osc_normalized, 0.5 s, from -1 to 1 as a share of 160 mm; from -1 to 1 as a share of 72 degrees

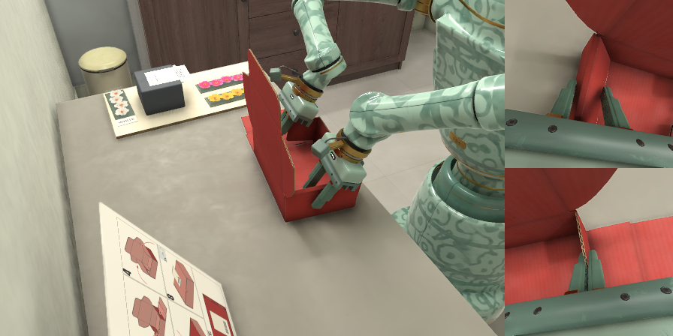R 611 -129 40, 55 -5 -83, -9 -100 0, 2. L 623 95 49, 43 -15 -89, -8 -99 13, 38. Base. Camera 965 678 703, -26 -71 -66, -93 36 -3

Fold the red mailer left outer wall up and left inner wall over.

[0.000, 0.000, 0.000, 0.000, 0.000, 0.000, 1.00, 0.000, 0.040, -0.038, 0.164, -0.015, 0.005, 0.58, 0.000, 0.000, 0.000]
